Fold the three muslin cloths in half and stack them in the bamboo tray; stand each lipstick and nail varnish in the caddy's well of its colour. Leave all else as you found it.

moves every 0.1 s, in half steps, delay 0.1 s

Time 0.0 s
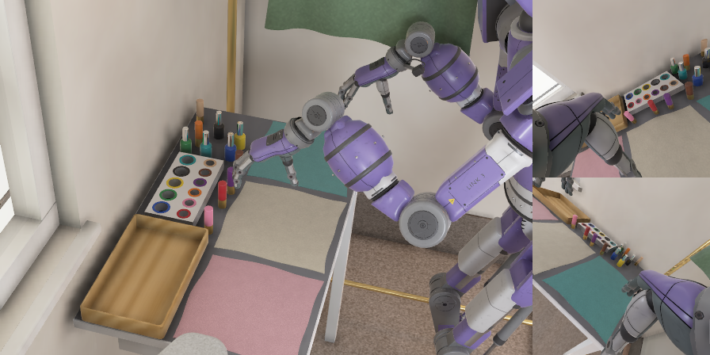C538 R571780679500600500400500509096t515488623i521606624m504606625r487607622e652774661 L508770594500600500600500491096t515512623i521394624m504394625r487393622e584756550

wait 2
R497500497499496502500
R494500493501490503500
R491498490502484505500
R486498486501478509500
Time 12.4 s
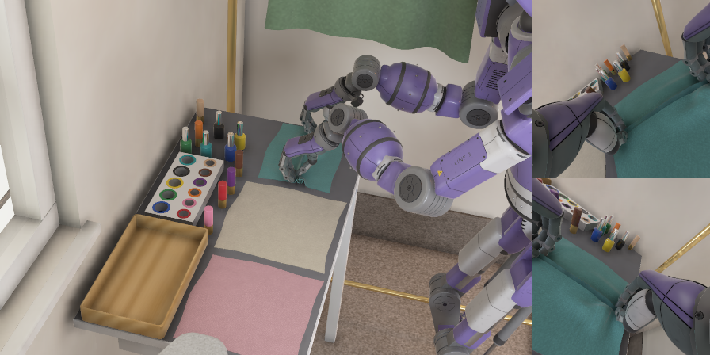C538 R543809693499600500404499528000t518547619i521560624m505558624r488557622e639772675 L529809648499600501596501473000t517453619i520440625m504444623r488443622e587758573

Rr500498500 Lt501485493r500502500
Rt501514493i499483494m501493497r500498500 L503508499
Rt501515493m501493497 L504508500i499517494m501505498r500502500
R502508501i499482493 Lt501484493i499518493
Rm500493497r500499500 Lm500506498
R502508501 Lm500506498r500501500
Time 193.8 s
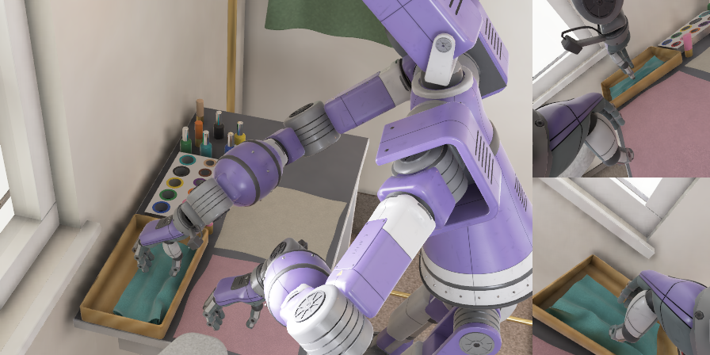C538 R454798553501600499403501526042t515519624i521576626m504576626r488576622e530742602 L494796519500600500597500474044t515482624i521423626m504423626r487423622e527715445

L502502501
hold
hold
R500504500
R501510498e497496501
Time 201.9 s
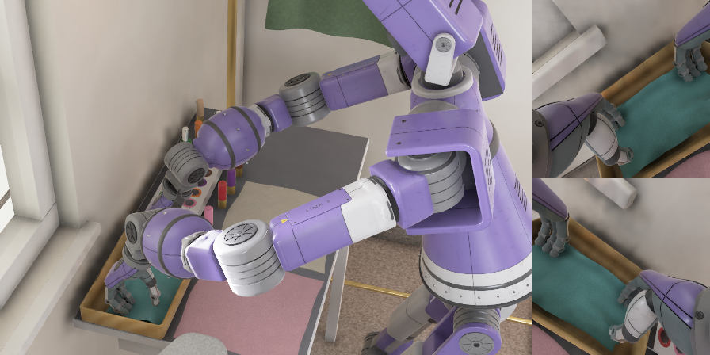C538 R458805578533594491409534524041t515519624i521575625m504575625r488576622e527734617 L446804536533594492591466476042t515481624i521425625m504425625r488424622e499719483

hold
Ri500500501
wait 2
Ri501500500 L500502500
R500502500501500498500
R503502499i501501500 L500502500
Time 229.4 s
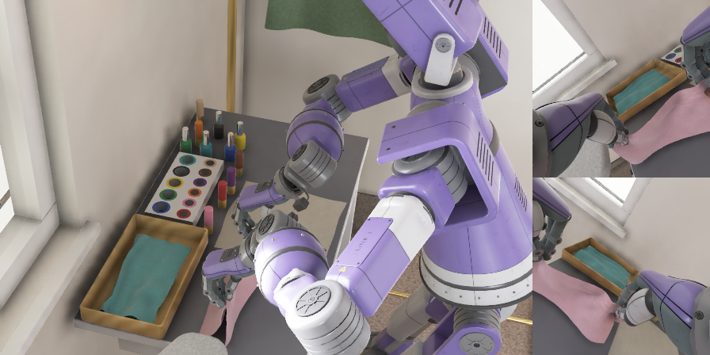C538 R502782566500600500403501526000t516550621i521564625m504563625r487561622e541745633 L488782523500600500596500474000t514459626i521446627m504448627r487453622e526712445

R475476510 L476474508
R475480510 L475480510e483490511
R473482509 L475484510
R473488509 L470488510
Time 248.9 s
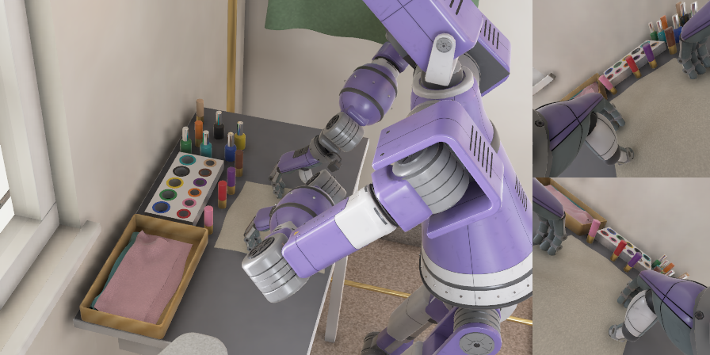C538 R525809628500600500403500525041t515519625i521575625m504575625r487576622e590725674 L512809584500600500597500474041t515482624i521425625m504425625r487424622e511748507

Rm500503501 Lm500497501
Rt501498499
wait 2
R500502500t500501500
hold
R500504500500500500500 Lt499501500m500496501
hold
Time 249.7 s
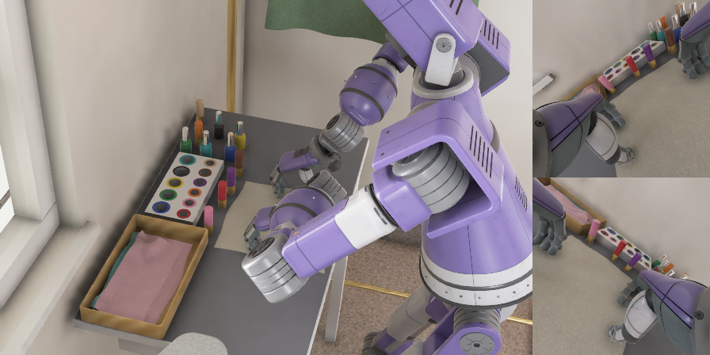C538 R525809628500600500403500525042t516518624i521575625m504575625r487576622e590725674 L512809584500600500596500474041t515481624i521425625m504425625r487424622e511748507

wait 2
Li500501500
hold
Lm500496502
hold
Rt499504500i500495500m500496500r500495500 Lt500495500i500505500m500504501r500506500
Rm500495500 Lm500505500
Rt500504500i500494500r500495500 Li500505500m500506500r500506500
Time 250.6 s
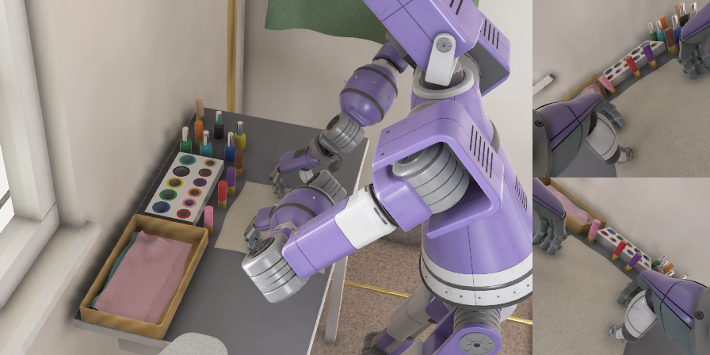C538 R525809628500600500403500525039t515520624i521573626m504574625r487573622e590725674 L512809584499600500596501474038t515480624i521428625m504426626r487427622e511748507

R502504501t500504500i500494500m500495500r500495500 Lt500496500i500505500m500506500r500506500
Rt500504500i500494500m500495500r500495500 Lt500496500i500505500m500501500r500506500
Rt500504500i500493499m500495500r500495500 Lt500496500i500505500r500506500
Rt500504500i500497499m500495500r500495500 Lt500496500i500505500r500506500
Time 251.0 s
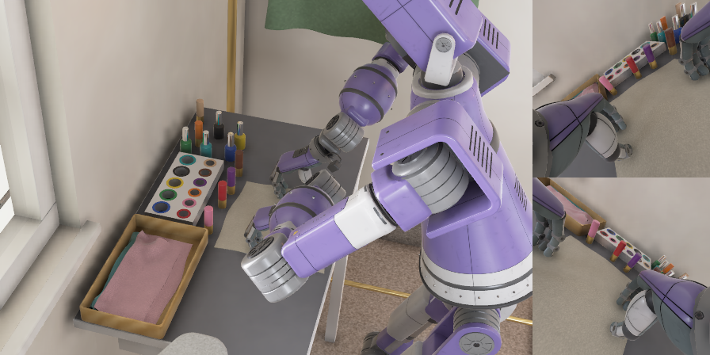C538 R524809628499600500403499525030t515525624i521571626m504568625r487567622e590725674 L512809584499600500596501474029t515475624i521434625m504428626r487435622e510748507

Rt500504500m500495500r500495500 Lt500495500i500505500r500506500
Rt500504500m500494500r500494500 Lt500495500i500505500r500506499
Rt500504500m500499500r500494500 Lt500495500i500506500m500501500r500506499
Rt500504500r500494500 Lt500495500i500506500r500506500
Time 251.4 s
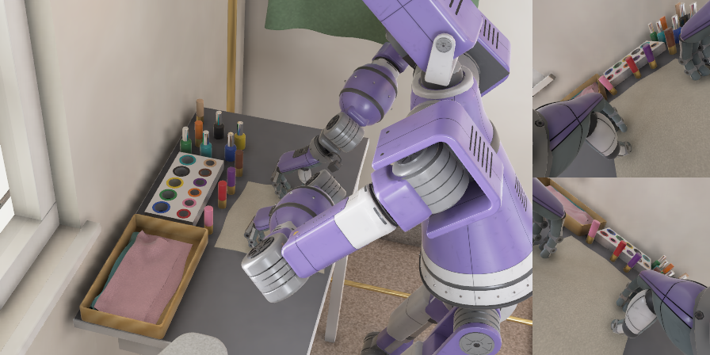C538 R524809628500600500403499525023t515529624i521569625m504565626r487560622e590725674 L512809584499600500596501474023t515471625i521439626m504427626r487442622e510748507

Rt500504500r500494500 L503504499t500494500i500507500
Rt500504500r500494500 Lt500494500i500503499r500505500
Rt500505500r500494500 Lt500494500r500506500
Rt500506500r500494500 Lt500494500r500506500
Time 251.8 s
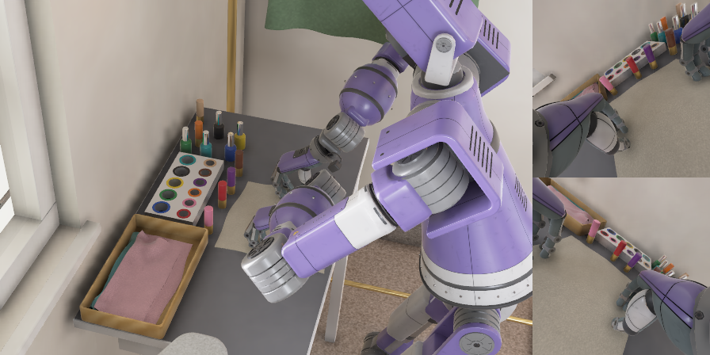C538 R524809628500600500403500525021t515531625i521569625m504567626r487553622e590725674 L512808584499600501596501474016t515465625i521441627m504428626r487447622e510748507

R502504501t500506499 Lt500494500
Rt500504499r500499500 Lt500493500
Rt501510497i500495499m500496498r500513499 Lt500493499
R500502500t501515495i500491498m500494498 Lt500494499
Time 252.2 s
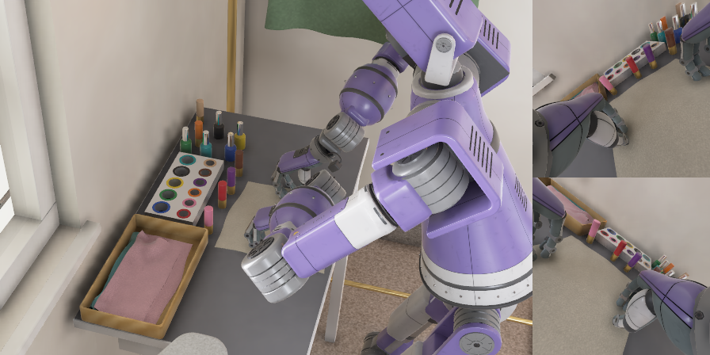C538 R524809628500600500403500525016t515536624i521569625m504566626r487549622e590725674 L512809584500600501596500474010t515459625i521440626m504428626r487453622e510748507

Rt502518493i499489498m500493498 Lt501492496i500506498m500503499r500488500
R500502500i499493498 Lt501487494i500509497m500506499
Rt501507497i500496499m500496499r500500501 Lt502483491i499512495m501507498
R500500500t499490505i501500502m500499502r500496500 L500500500500500500500t502484493i499511496
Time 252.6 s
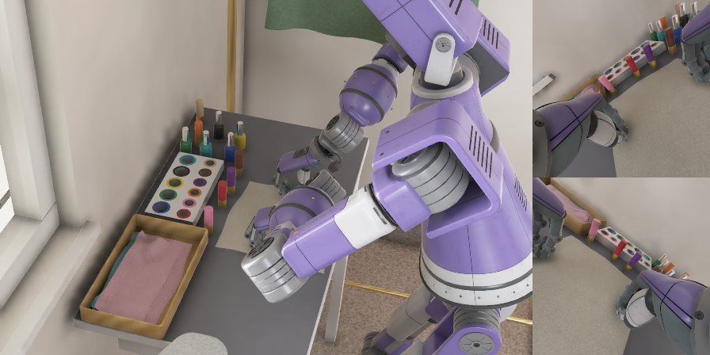C538 R525809628500600500403500525000t516551619i520560624m504560624r487561621e590725674 L512809584500600500596500474000t515452623i521444625m504430625r487443622e510748507

Rt499490505m500498502r500495500 Lt503486494m500503499
Rt499493504i500499501m500498501r500495500
Rt500500501i500496500m500495500r500495500
Rt500504500i500495500m500495500r500495500
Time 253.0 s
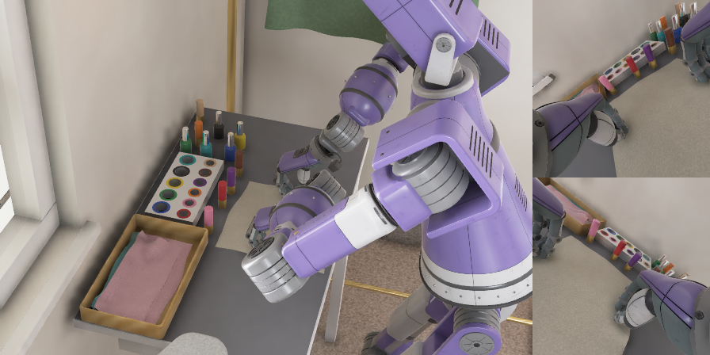C538 R525809628500600500403500525001t515542624i521559625m504557625r487556622e590725674 L512809584500600500596500474000t514449622i521443625m504434623r487441622e511748507

Rt500496501i500499500m500502500r500504500 Lt503489495
R503500499t500485500i500507500m500510500r501508499 L500498500t502501499i499503498m500497501r500495500
R503498499t500480500i500515499m500514500r501514500 L500496500t502521503i500489500m500492502r500488500
R500494500t500475499i500520499m500516500r500515500 L500492500t501534503i500482500m500489501r500483500
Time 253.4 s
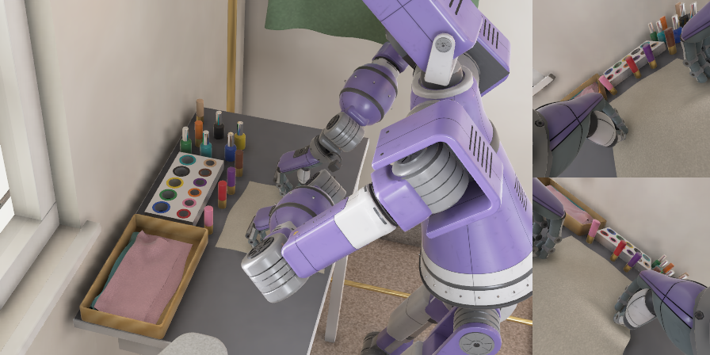C538 R525809628500600500403500525010t515536625i521561626m504561625r488559621e590725674 L512808584500600500596500474000t514452622i521443625m504433624r487439622e510748507

R500490500i500514500m500514500 L502490501t501528502i500481501
R502490501t500491500i500506500r500511500 L502490501t500517500r500492500
R502490501r500507500 L502492501
R503492499 L502492501m500499501
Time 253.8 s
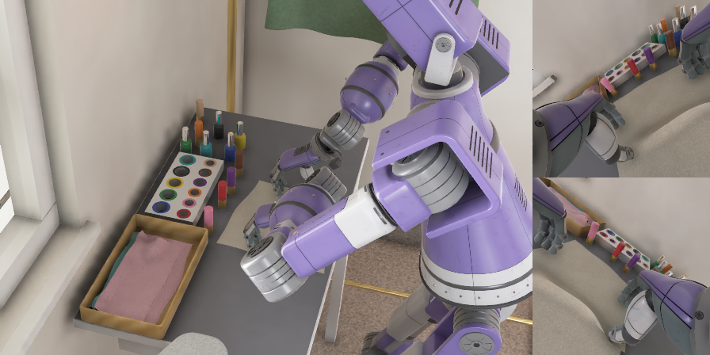C538 R525807628500600500403500525046t515516624i521577625m504577625r488575621e591724675 L512807584500600500596500474044t515482625i521424626m504423625r487423622e510748507

R503494499t500501500 L500494500500498500500
R505496498 L502496501
R507498498 L502498501
R507498498501502503500
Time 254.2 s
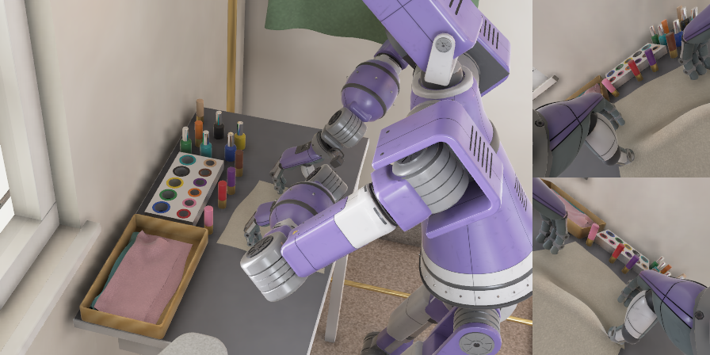C538 R526805628500600500403500525046t515516624i521577625m504577625r488578621e591723675 L512805584500600500597500474046t515484624i521423626m504422626r487422622e510748507

R504500500 L501500498499500502500
R500504500500500500500 L501504498
R500506500 L500506500
R500508500 L500510500
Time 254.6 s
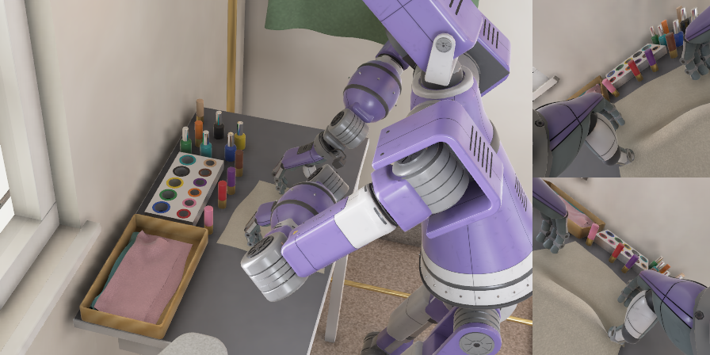C538 R526806628499600500403499526046t515516624i521577625m504577625r488578621e592723675 L512806584499600500597501474046t515484624i521423626m504422626r487422622e510748507

R500510500 L500510500
R500512500 L502512501
R500512500 L502510501
R500510500 L500510500
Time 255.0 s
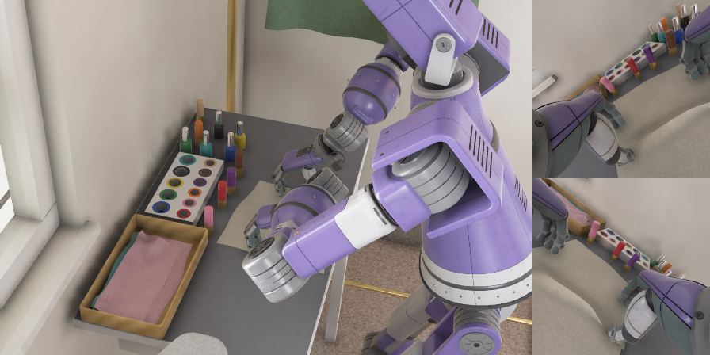C538 R526808628500600500403499526046t515516624i521577625m504577625r488578621e592724675 L513808584499600500597501474046t515484624i521423626m504422626r487422622e511749507

R501506498 L498506499
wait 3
R500504500 L500502500
R500506500 L500506500
L500508500m500501499
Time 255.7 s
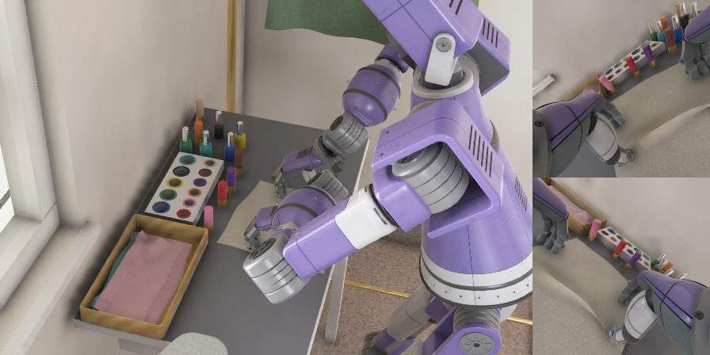C538 R526809627500600500403500526045t515517624i521577625m504577625r488578621e591725674 L512809584499600500597501474046t515484624i521423626m504422626r487422622e511749507

hold
R499506502t501499501
R499508502t502499501
hold
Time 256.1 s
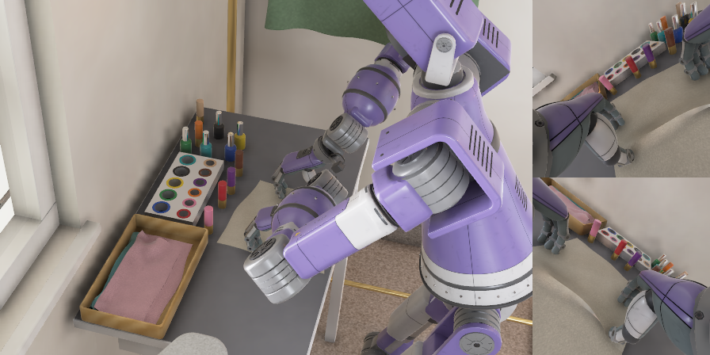C538 R526809627500600500403500526045t514517624i521577625m504577625r488578621e591725674 L512809584499600500597501474046t515484624i521423626m504423625r487422622e511749507

R502506501 Lm500500501
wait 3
Rt502499500 Lm500499500
R500506500500500500500
Rt503499500
Li501499499
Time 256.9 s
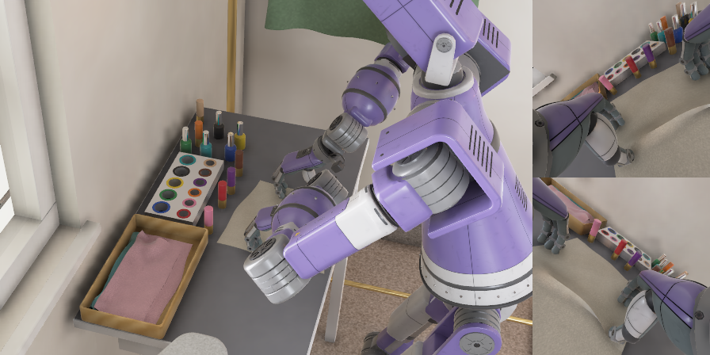C538 R526809627500600500403500526045t514517624i521577625m504577625r488578621e591725674 L512809584499600500597501475046t515484624i521423626m504423625r487422622e511749507

R500506500 Lt501499500
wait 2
Li499501501
hold
R500508500500500500500t503499501 Lm500499501
hold
R500506500
hold
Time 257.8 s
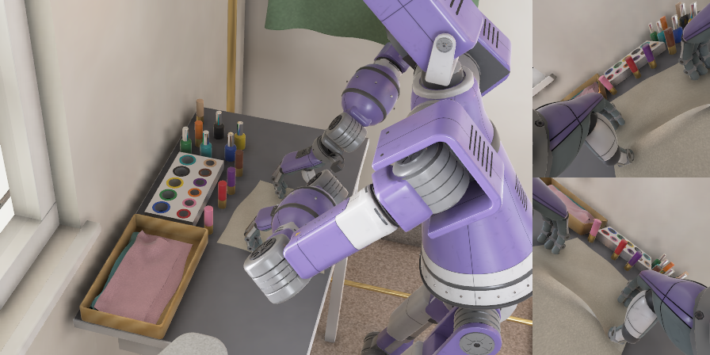C538 R526809627501600500403501525046t515516625i521577625m504577625r488578621e591725674 L512809584499600500597501474046t515484624i521423626m504423625r487422622e511749507

Lm501499501
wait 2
R502506501498500499500
R499504502498502493500t504500500
R497502501497502486500
R497502503496500483500
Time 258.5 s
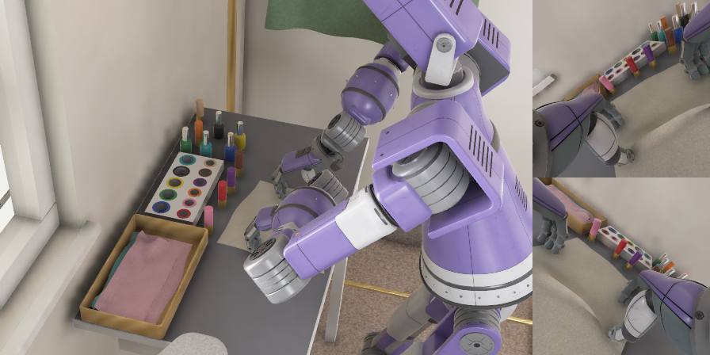C538 R526809628503600499403503526046t516516625i521577625m504577625r488578621e591724674 L512809584499600500597501475046t515484624i521423626m504423625r487422622e511749507

R497502503494500481500t498500499 Li500500499
R499502504494500481500 Lm500498500
R499504502496500481500t497500500i500501501
Lt501499501i500500501
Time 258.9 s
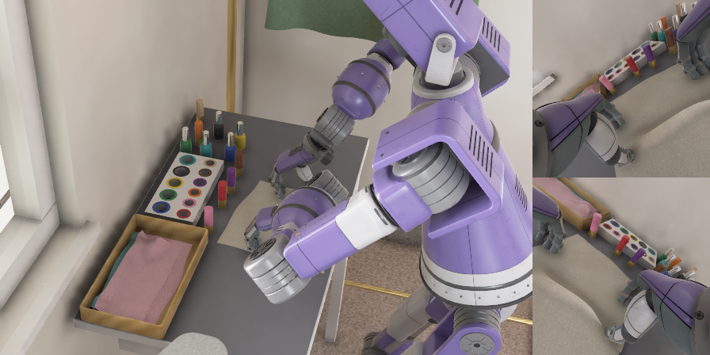C538 R526808628514599496404515525045t517516624i521577625m504577625r488578621e588723675 L512809584499600500597501475046t515484624i521423625m504423625r487422622e511749507

R504506501498502493500 L500508500m499499501
hold
hold
R502508501
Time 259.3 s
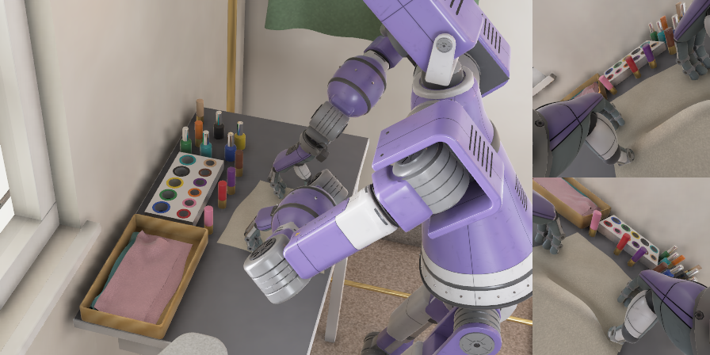C538 R525807628519598495405519526046t515516625i521577625m504577625r488578621e587723675 L513809584499600500597501475045t515483625i521423626m504423625r487422622e511749507

R499508502
R497506501 Lt502500499i500499499
R493504502i500502500
R487504499i500503500 Lm500499500
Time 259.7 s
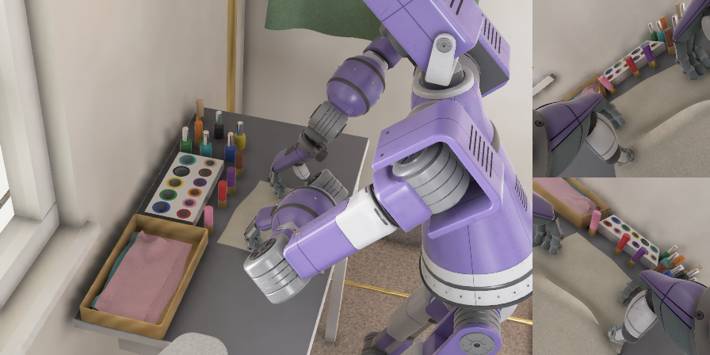C538 R525807628519598494405520526045t515516625i521575625m504577625r488578621e586723675 L512809584499600500597501474045t515483625i521423625m504423625r487422622e511749507

R483504500i500505501
R480504501i500506501
R480502501i500507501m501502501 Li500500501m501498501
R478502500i500509501m501503501
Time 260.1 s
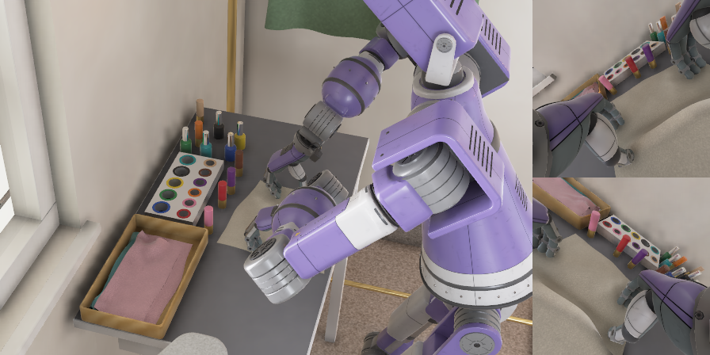C538 R522808628520598494406521526043t515516625i521572625m504575625r488578621e584724674 L513809584499600500597501474046t515484624i521422625m504423625r487422622e511749507

R478504500i500509501 Lt502499501
R480504501i501509501
R480504501m500503501
R482504502i501510500
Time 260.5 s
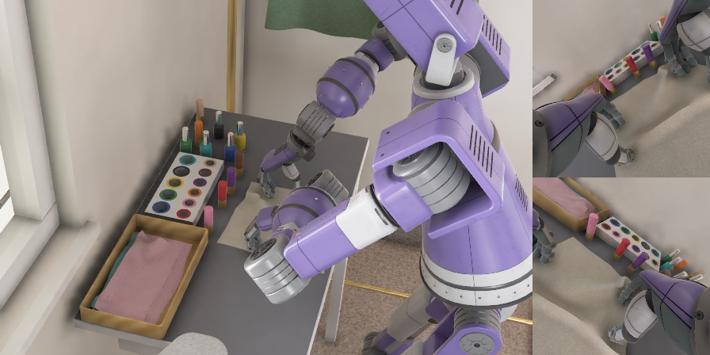C538 R519807627520598494406521526044t515516625i520574625m505576625r488578621e582725673 L513809584499600500597501474046t515483624i521422626m504423625r487422622e511749507

R485504501i501511500m499503501 Li500501499
R487504501 Lm500499500
Ri501510500 Lt501500500
R493502502m500504500
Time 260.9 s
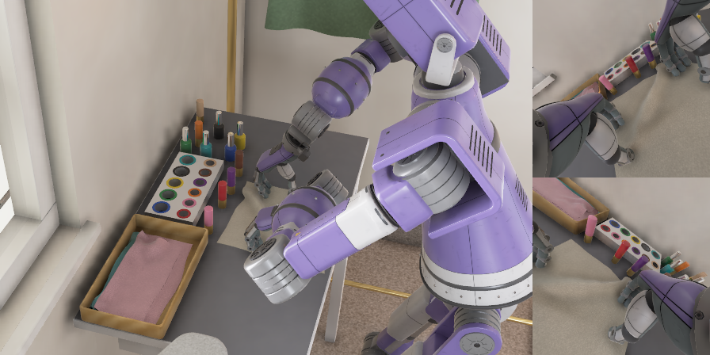C538 R516807627520598494406521526045t515516625i521576625m504576625r488578621e580725673 L513809584499600500597501474045t515483625i521423625m504422625r487422622e511749507

Li500499501
hold
Lm499499501
Lt501500500
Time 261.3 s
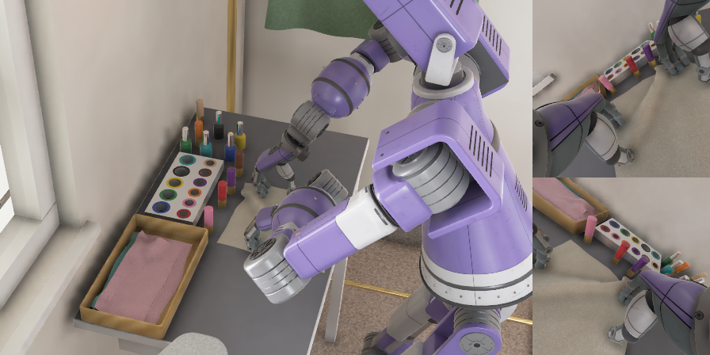C538 R516807627520598494406521526048t515516625i521579625m504579625r488578621e580725673 L513809584499600500597501474045t515483624i521423626m504423625r487422622e511749507

R497502501i501506501m500501501
R499498502501498503500
R499492502500498504500i501505501 Li500499500m500499501
R502486501502500507500m500499500 Lt502500500
R503482499503500508500i499496500m500498500
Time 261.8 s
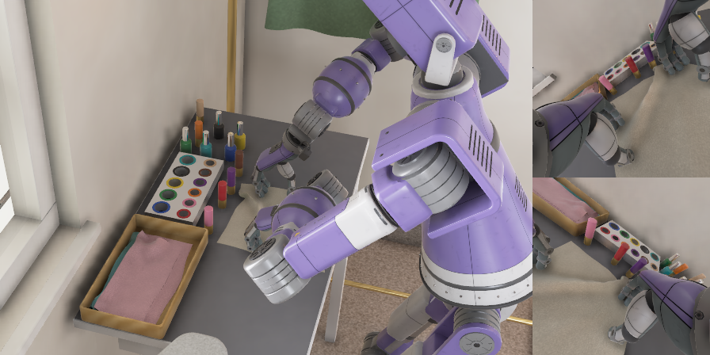C538 R516806628518598495405518525051t515516625i522584626m504580626r488578621e580725673 L512809584499600500597501474045t515484624i521424626m504423625r487422622e511749507

R506488500503500510500i499494499m500498499
R512494502502500511500i499494499
R518500503502498511500 Li501499499
R523502502503500510500
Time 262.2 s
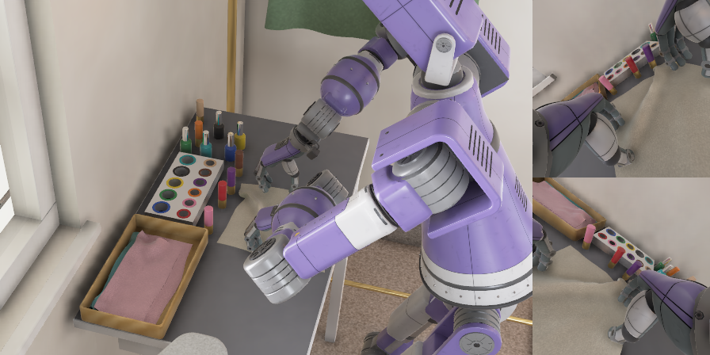C538 R517804628510599497404510526047t515516625i521578625m504578625r488578621e584724674 L512809584499600500597501474046t515484624i521423626m504423625r487422622e511749507

R527502502505500510500
R527502502504500512500 Lm500498500
R523506500502500511500 Li499500501
R517510500502500507500
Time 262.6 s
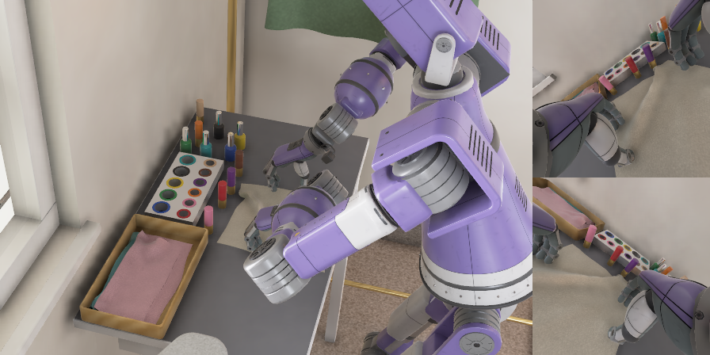C538 R522804628502600500403502525046t515516625i521578625m504578625r488578621e589723675 L512809584499600500597501474046t515484624i522422625m504423625r487422622e511749507

R511518500 Lm500498501
R504522500 Lt502499501
R503522499 Li500501500
R502516501 Lm501498501
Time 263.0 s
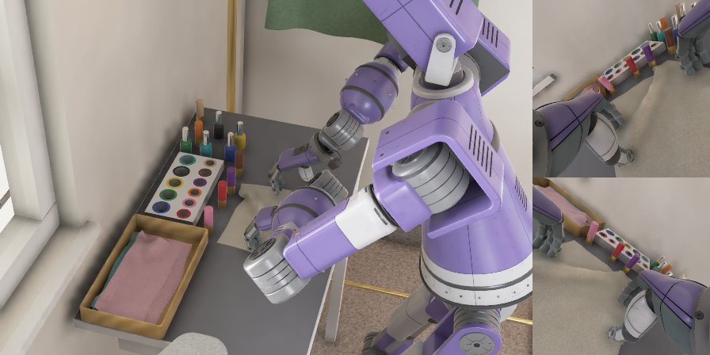C538 R524808628500600500403500525046t515516625i521578625m504578625r488578621e591725674 L512809584499600500597501474046t515484624i521422626m504423625r487422622e511749507

hold
R500504500500500500500
Lt502500500
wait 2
Rm500499500 L500508500
R499506502 Lt502500500
L500506500m500498501
Rt500501499
R502508501 Lt501500499m499498500
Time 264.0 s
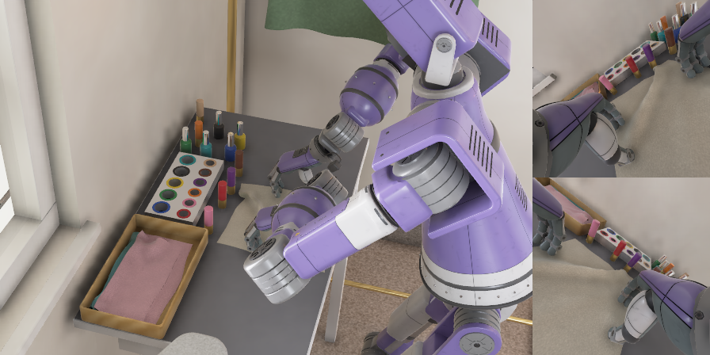C538 R524809628500600500403500525047t515516625i521578625m504577625r488578621e591726674 L512809584499600500597501474046t515484625i521423626m504423625r487422622e511749507

Rm500500501 L500508500
R502506501t500502500
Lt501499500
Rt501503501 Li500499500
Rm501500501 Lt501499501
hold
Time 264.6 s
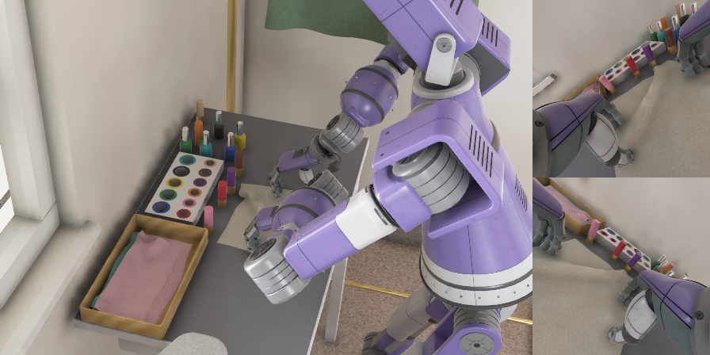C538 R524809628499600500403499525047t515516624i521577625m504577625r488578621e591726674 L512809584498600500597502474046t515484624i521423625m504423625r487422622e511749507

Lm500498501
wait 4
Rt500505500i500497501m500496500r500497500 Lt501497500i500503500m500502500r500504500
R499506502t500506500i500496501m500494500r500495500 Lt500495500i500505500m500505500r500506500
Ri500495500
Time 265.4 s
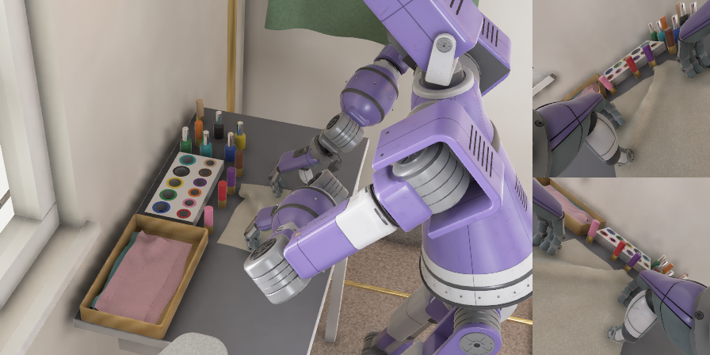C538 R524809628499600500403499525046t515516625i521577625m504577626r488577621e591726674 L513809584499600500597501474045t515483624i521423625m504423625r487423622e511749507

R497508501t500506499i500493499m500494499r500495500 Li500505500m500505500r500506500
Rt500502499i500493499m500499499r500495500 Li500505500m500505500r500506500
R499506502i500495500r500495500 Lt500494500i500505500m500505500r500506500
R497506503t500501500i500496500r500495500 Li500505500m500502500r500506500
